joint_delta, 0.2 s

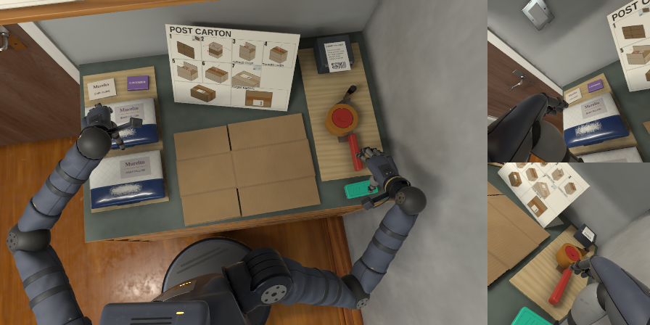R joints -40 36 85 105 78 -88 -31, 195 -651 950, 8 -2 -100, 98 -18 8, 96, tips 15 -12 123, 21 106 124, 4 106 125, -13 107 122, -28 104 102. L joints 81 11 -64 86 44 -98 61, 610 -11 1060, 0 0 -100, -100 0 0, 96, tips 15 12 123, 21 -106 124, 4 -106 125, -13 -107 122, -28 -104 102. Torso joints 673. Base. Camera 158 -206 2034, 20 -10 -97, -42 -91 0

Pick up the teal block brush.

R478497531492498463499500t500500500i500500500m500500500r500500500 L501500500499500499500500 B500500500
